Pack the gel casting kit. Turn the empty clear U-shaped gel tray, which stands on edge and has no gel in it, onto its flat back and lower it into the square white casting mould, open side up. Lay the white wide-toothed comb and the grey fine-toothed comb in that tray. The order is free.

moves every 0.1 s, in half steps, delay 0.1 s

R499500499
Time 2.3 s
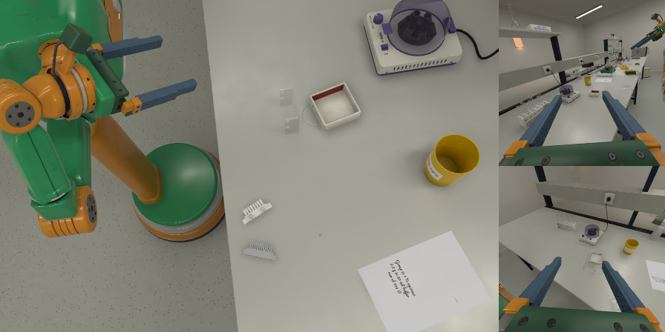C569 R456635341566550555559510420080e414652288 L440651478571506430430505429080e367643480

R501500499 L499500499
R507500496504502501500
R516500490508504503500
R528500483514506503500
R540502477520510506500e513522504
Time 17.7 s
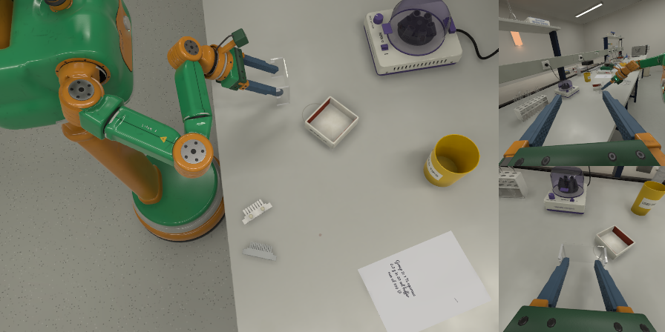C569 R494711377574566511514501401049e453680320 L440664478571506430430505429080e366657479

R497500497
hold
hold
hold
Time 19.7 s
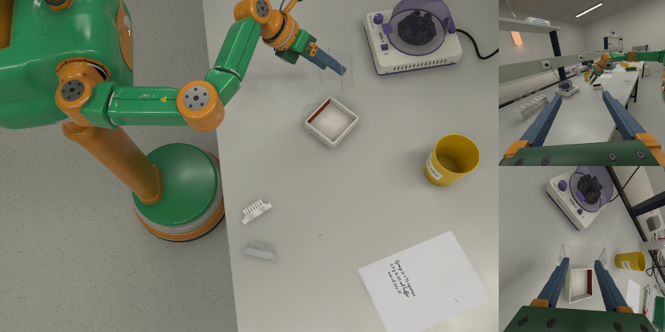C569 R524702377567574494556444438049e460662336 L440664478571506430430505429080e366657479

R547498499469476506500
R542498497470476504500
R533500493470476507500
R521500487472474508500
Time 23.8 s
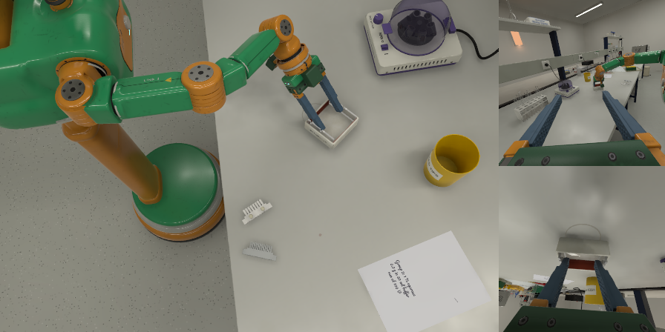C569 R522721356547575453571499571049e460666347 L440664478571506430430505429080e366657479

R499502499 L499500499
hold
hold
R497500497500500500490
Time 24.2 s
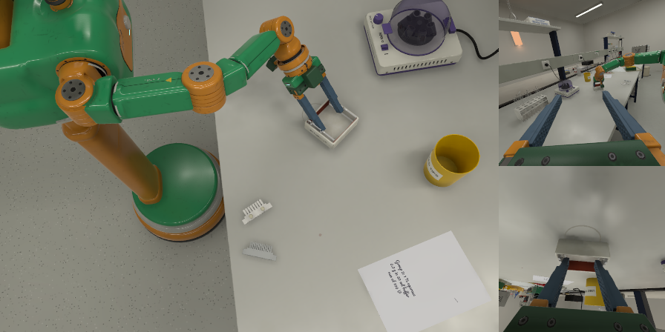C569 R522722356547575453571499571049e460666347 L440664478571506430430505429080e366657479

R497500497500500500490
R497500497500500500490
hold
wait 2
R497476500
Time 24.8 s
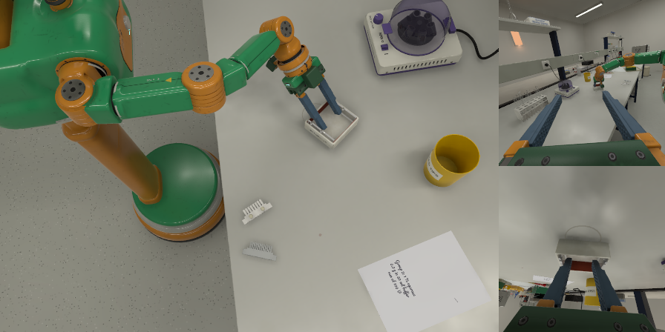C569 R522722356547575453571499571039e460666347 L440664478571506430430505429080e366657479

R494452500501500499503
R493438493504506496500
R492440483510512490500
R494462472516520484500
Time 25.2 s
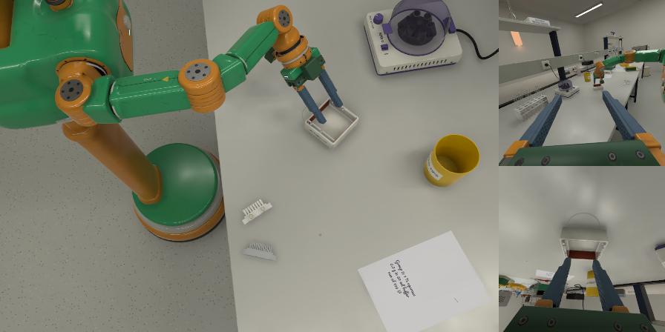C569 R521711356548575454573494568042e460660343 L440664478571506430430505429080e366657479

R496488465518524482500
R497500460520526480500
R497504460521524479500
R497502460521526479500
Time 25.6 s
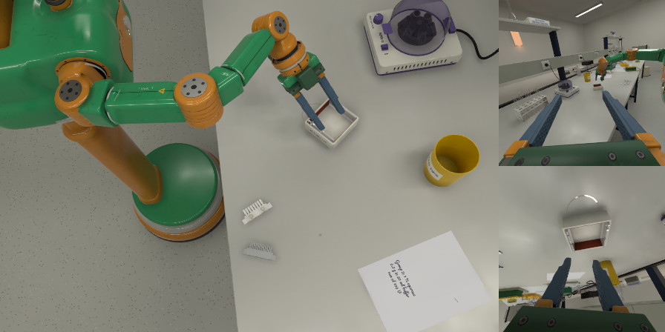C569 R521709348551574457581474552042e459659334 L440664478571506430430505429080e366657479

R497502460521526479500
R497502460521524479500
R497502460523524480500
R497502460523526480500
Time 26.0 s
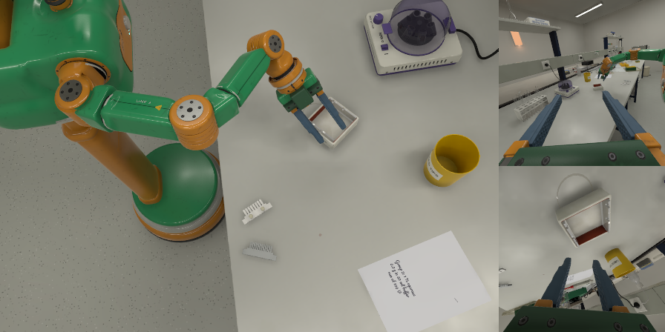C569 R520709340555573459584455532042e457660325 L440664478571506430430505429080e366657479

R496502462523526480500
R496502462524524482500
R497502460524524482500
R497502460524524482500
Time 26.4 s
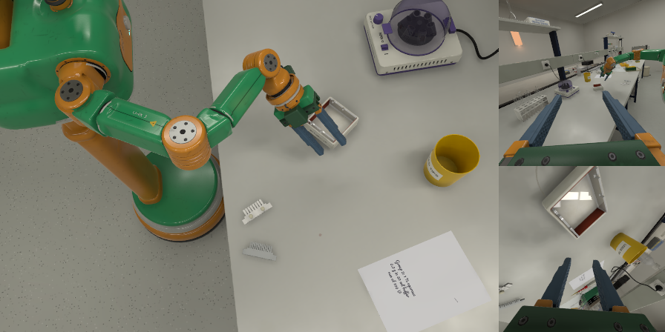C569 R520710333558572461580440508042e454662317 L440664478571506430430505429080e366657480

R496502462524524482500
R496502462524524482500
R496502462525524483500
R493502462527524482500
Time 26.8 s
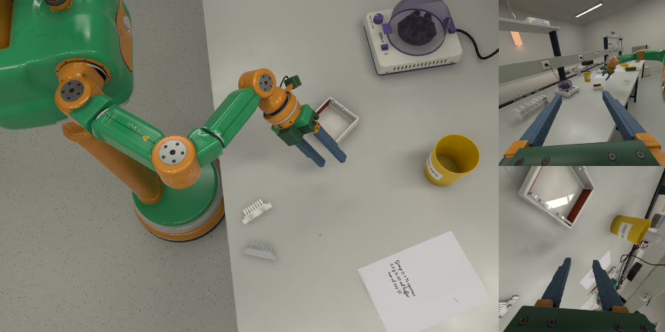C569 R520710325560571464570431483042e449664309 L440664478571506430430505429080e366657480

R489502463527524482500
R482502462525522483500
R476502462525522483500
R470502465527522484500
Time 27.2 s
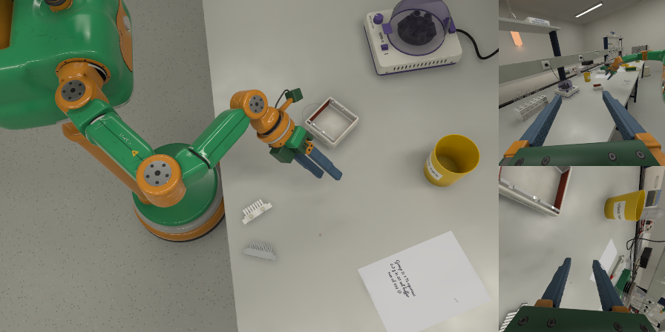C569 R517711318564570467558428462042e444665304 L440664478571506430430505429080e366657480

R463502466527524484500
R460502466528524486500
R459502465528524486500
R459502465528522486500
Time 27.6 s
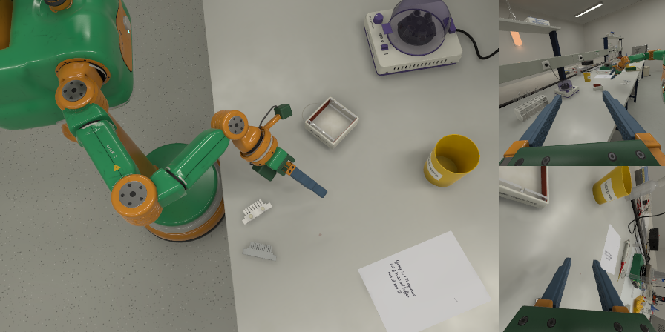C569 R509711310567568470540434437042e431666294 L440664478571506430430505429080e366657480

R459502467528522486500
R458504466530522487500
R458502466530522487500
R459502467528522489500
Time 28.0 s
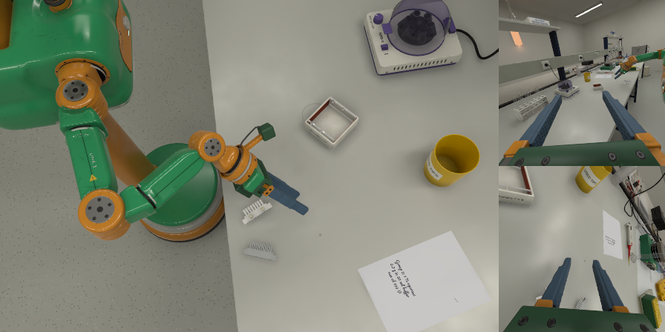C569 R502711304569567474524444421042e422666290 L440664478571506430430505429080e366657480

R459502467528524489500
R460502466530522487500
R460502466531522489500
R460502466530522490500
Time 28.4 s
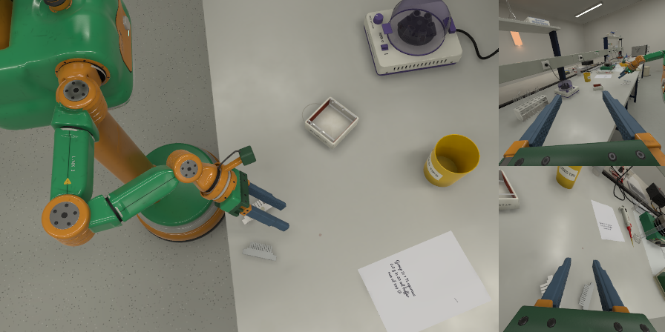C569 R492712297572566477504464407042e405663287 L440664478571506430430505429080e366657480

R459502467530522490500e435502503
R459502467531522489500e432502509
R460504466531522489500
R463508466531520491500
